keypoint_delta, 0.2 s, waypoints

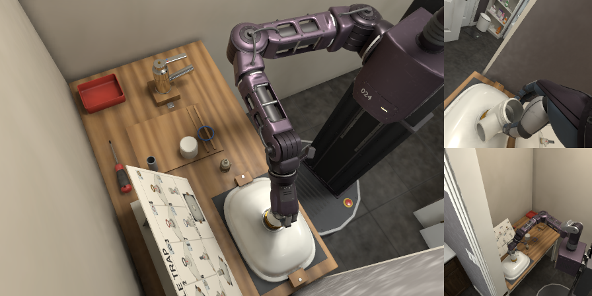R 200 812 229, -3 100 -1, 22 0 -97, 42, tips 14 10 105, 21 66 105, 6 65 105, -9 36 47, -18 36 43. Camera 1021, 5 90 44, 100 -6 0

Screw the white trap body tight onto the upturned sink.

R496498498493499503482499492t499497500i500503500m500503500r500500500l500500500
